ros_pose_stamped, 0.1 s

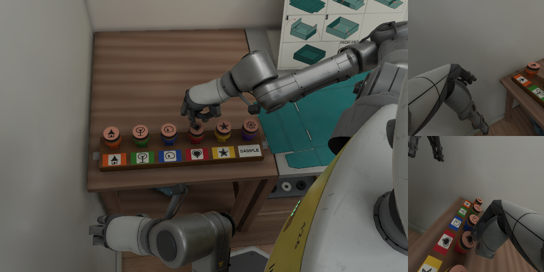R 423 -278 890, 10 12 -99, 83 53 15, 0, tips 22 48 87, 18 53 135, 6 47 80, -11 43 71. L 409 46 927, 19 -29 -94, -86 -51 -2, 104, tips 9 10 133, 25 -112 135, 6 -113 135, -11 -113 131. Base. Camera 202 209 1718, 19 -48 -86, -88 -47 7
right_pose: {position: {x: 0.4234, y: -0.2777, z: 0.8899}, orientation: {x: 0.478, y: 0.875, z: 0.078, w: 0.016}}
right_gripper: {position: 0.0000}
right_thumb: {thumb_x: 0.0225, thumb_y: 0.0477, thumb_z: 0.0869}
right_index: {index_x: 0.0184, index_y: 0.0526, index_z: 0.1347}
right_middle: {middle_x: 0.0062, middle_y: 0.0474, middle_z: 0.0802}
right_ring: {ring_x: -0.0108, ring_y: 0.0432, ring_z: 0.0713}
left_pose: {position: {x: 0.4087, y: 0.0456, z: 0.9270}, orientation: {x: 0.855, y: -0.488, z: 0.158, w: 0.080}}
left_gripper: {position: 0.1037}
left_thumb: {thumb_x: 0.0088, thumb_y: 0.0099, thumb_z: 0.1331}
left_index: {index_x: 0.0249, index_y: -0.1124, index_z: 0.1349}
left_middle: {middle_x: 0.0065, middle_y: -0.1126, middle_z: 0.1353}
left_ring: {ring_x: -0.0114, ring_y: -0.1133, ring_z: 0.1313}
base: {forward: 0.0000, left: 0.0000, turn_left: 0.000}

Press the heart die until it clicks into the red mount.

right_pose: {position: {x: 0.4180, y: -0.2821, z: 0.8744}, orientation: {x: 0.468, y: 0.880, z: 0.077, w: 0.014}}
right_thumb: {thumb_x: 0.0228, thumb_y: 0.0483, thumb_z: 0.0877}
right_index: {index_x: 0.0180, index_y: 0.0523, index_z: 0.1346}
right_middle: {middle_x: 0.0062, middle_y: 0.0468, middle_z: 0.0808}
right_ring: {ring_x: -0.0107, ring_y: 0.0434, ring_z: 0.0720}
left_pose: {position: {x: 0.4098, y: 0.0461, z: 0.9262}, orientation: {x: 0.855, y: -0.488, z: 0.158, w: 0.080}}
base: {forward: 0.0000, left: -0.0001, turn_left: 0.000}
